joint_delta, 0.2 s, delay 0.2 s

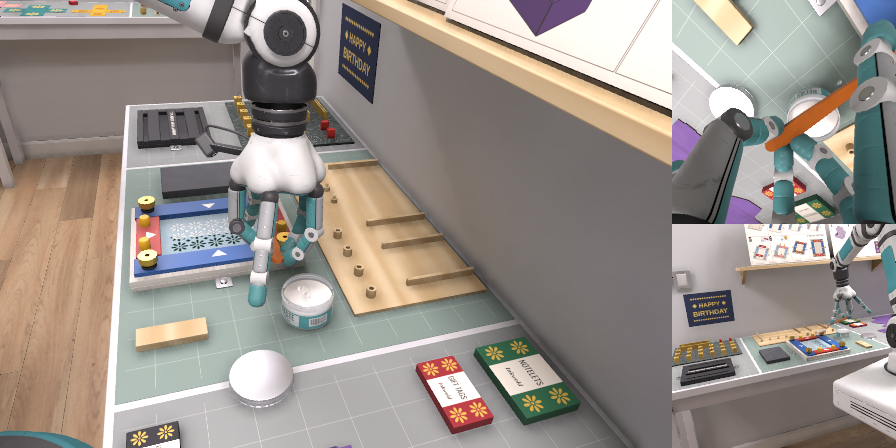R joints 26 20 95 -9 67 1, 525 -268 106, -8 -12 -99, 92 -40 -3, 11, tips 0 -14 146, 94 -31 144, 8 11 145, -8 11 145, -99 -32 141. Torso joints 505. Base. Camera 288 -686 462, 51 66 -55, 81 -58 6

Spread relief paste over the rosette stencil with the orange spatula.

R526521557656458467510t500534471i505498496m495470480r503476485l498500499 B500500500
